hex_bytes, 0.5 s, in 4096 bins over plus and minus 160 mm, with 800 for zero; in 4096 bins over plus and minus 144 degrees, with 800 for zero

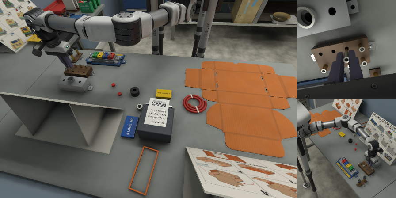R -440 453 565, 0 100 0, -98 0 20, 11. Base. Camera 524, -6 81 59, 100 7 0

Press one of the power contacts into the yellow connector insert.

5CB5E4648800800800FFF800800800
